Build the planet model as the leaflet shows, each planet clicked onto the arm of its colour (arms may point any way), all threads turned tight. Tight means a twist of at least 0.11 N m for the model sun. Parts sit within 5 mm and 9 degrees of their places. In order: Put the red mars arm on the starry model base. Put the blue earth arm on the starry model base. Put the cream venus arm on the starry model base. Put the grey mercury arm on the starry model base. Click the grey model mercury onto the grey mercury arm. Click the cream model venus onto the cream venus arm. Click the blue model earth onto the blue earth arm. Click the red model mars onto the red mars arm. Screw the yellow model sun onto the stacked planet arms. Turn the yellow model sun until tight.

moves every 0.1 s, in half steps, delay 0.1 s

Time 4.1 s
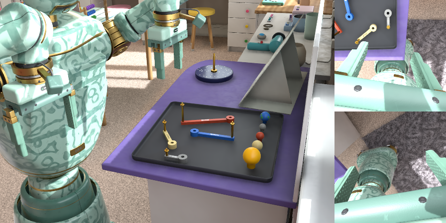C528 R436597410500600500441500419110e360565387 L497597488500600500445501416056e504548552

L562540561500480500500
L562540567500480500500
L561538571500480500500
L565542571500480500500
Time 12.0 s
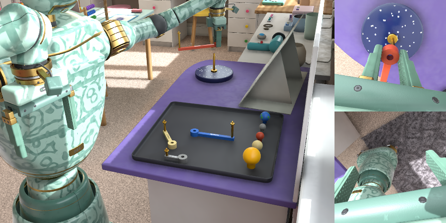C528 R436597410500600500441500419110e360565386 L545635653500600501515501401027e473600626

hold
hold
hold
L487498454500506498500
L473508449500508498500e517506490
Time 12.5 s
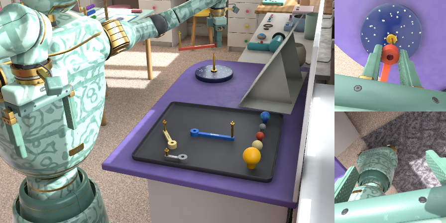C528 R436597410500600500441500419110e360565386 L545635653500600501515501401027e473600626

L475516453
L488516457498510498500
L496516463
L497516470
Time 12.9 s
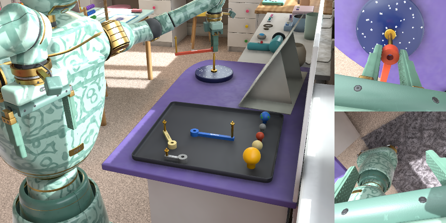C528 R436597410500600500441500419110e360565386 L541640650500600500514500401027e467605628

L497516470500510498500
L499520470
L501536468e550498479
L501552468498510500500e551508475
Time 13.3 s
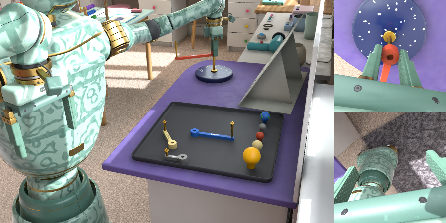C528 R436597410500600500441500419110e360565386 L541646650500600502514502401027e466607628

L500560464
L502556464496510498500
L502534464
L502514464496510496500
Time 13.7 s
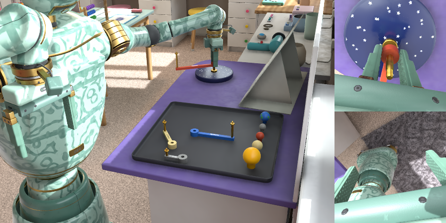C528 R436597410500600500441500419110e360565386 L541658650499600501513501401027e465611628

R496502496
hold
hold
hold
hold
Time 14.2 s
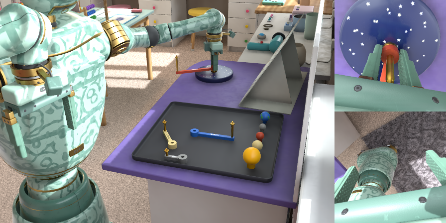C528 R436597410500600500441500419110e360565386 L541660650500600501514501401027e465612627

L502494464
hold
L502494464
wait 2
L502492464496510496513
hold
